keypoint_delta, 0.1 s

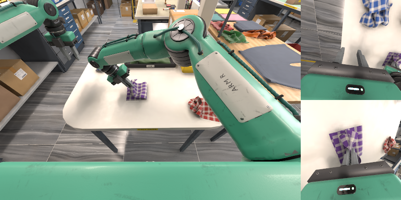R -105 441 438, 57 82 -1, 82 -57 6, 4. L -412 328 541, 0 100 0, 100 0 0, 41. Base. Head 0 52. Camera 488, 0 79 61, 100 0 0

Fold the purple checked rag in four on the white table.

R491509498510494502502498502 L500500500
